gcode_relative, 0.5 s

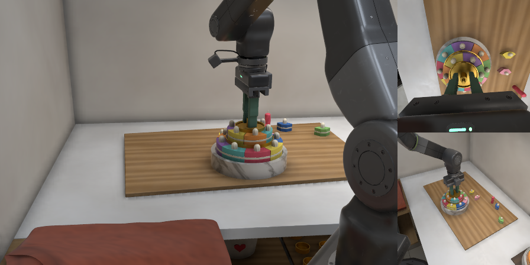R 465 -296 122, 0 0 -100, 75 -66 0, 26. Base. Camera -46 599 462, 56 -76 -34, -80 -59 0

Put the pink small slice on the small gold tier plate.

G91 G1 X1.0 Y-2.2 Z37.9
